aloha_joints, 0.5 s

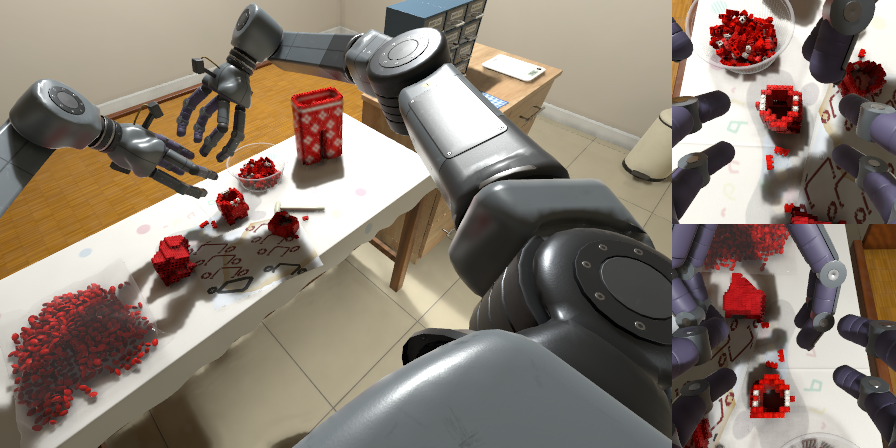R joints 93 39 -119 37 -21 85 165, 781 -267 940, -2 72 -70, 100 2 0, 81, tips 22 -51 176, 22 50 176, -22 50 176, -22 -50 176. L joints 77 1 -76 38 -77 67 -151, 751 -218 899, 1 -61 -79, -100 -3 0, 81, tips 22 50 176, 22 -50 176, -22 -50 176, -22 50 176. Torso joints 558. Camera 108 -54 1378, 49 -45 -75, -68 -73 0
[1.344, 0.022, -1.319, 0.658, -1.337, 1.170, -2.631, 0.53, 0.022, 0.050, 0.176, 0.022, -0.050, 0.176, -0.022, -0.050, 0.176, -0.022, 0.050, 0.176, 1.622, 0.685, -2.069, 0.650, -0.370, 1.490, 2.887, 0.54, 0.022, -0.051, 0.176, 0.022, 0.050, 0.176, -0.022, 0.050, 0.176, -0.022, -0.050, 0.176, 0.558]

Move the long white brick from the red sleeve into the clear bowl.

[1.354, 0.023, -1.326, 0.660, -1.326, 1.172, -2.627, 0.54, 0.022, 0.050, 0.176, 0.022, -0.050, 0.176, -0.022, -0.050, 0.176, -0.022, 0.051, 0.176, 1.632, 0.684, -2.073, 0.648, -0.366, 1.496, 2.892, 0.54, 0.022, -0.050, 0.176, 0.022, 0.050, 0.176, -0.022, 0.050, 0.176, -0.022, -0.050, 0.176, 0.500]
